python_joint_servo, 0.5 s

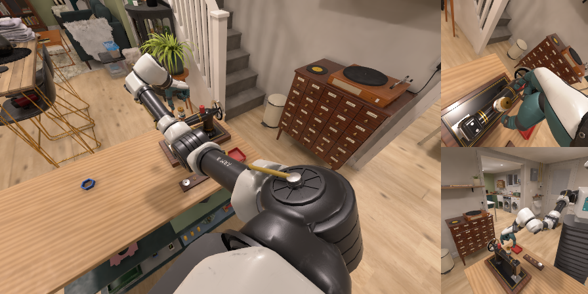R joints 57 10 55 -30 -98 65, 605 -429 288, 0 0 -100, 16 -99 0, 40, tips 15 9 124, 15 84 125, 6 44 74, -10 40 66, -21 39 60. Torso joints 431. Base. Head -49 49. Camera 45 -63 731, 43 -50 -76, -76 -65 0
arm.servo_j([0.987, 0.181, 0.958, -0.517, -1.709, 1.129])
arm.gripper.move(0.040)
arm.move_thumb(0.015, 0.009, 0.124)
arm.move_index(0.015, 0.084, 0.125)
arm.move_middle(0.006, 0.044, 0.074)
arm.move_ring(-0.010, 0.040, 0.066)
arm.move_little(-0.021, 0.039, 0.060)
torso.move(0.431)
base.move(0.000, 0.000, 0.000)
head.move(-0.859, 0.851)

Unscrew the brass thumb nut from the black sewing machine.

arm.servo_j([1.064, 0.165, 0.808, -0.570, -1.749, 1.305])
arm.move_thumb(0.016, 0.009, 0.124)
arm.move_index(0.015, 0.085, 0.125)
arm.move_middle(0.006, 0.043, 0.074)
arm.move_ring(-0.010, 0.040, 0.065)
arm.move_little(-0.021, 0.039, 0.059)
